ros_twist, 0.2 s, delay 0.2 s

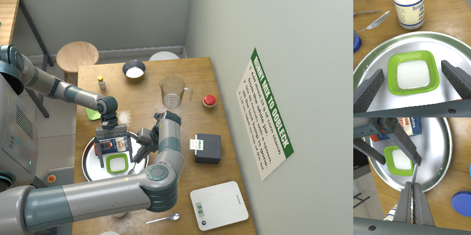R 454 -3 117, -53 -14 -84, 83 -28 -48, 5. L 363 32 37, 1 -73 -69, -100 -1 0, 117. Base. Camera 470 -450 1237, 14 48 -87, 98 -19 6

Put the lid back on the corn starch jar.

right_twist: {linear: {x: -0.046, y: 0.023, z: -0.102}, angular: {x: -0.65, y: -0.38, z: -0.62}}
right_gripper: {position: 0.000}
left_twist: {linear: {x: -0.080, y: -0.143, z: 0.069}, angular: {x: -0.21, y: -0.04, z: 0.48}}
left_gripper: {position: 0.117}
cmd_vel: {linear: {x: 0.000, y: 0.000}, angular: {z: 0.00}}
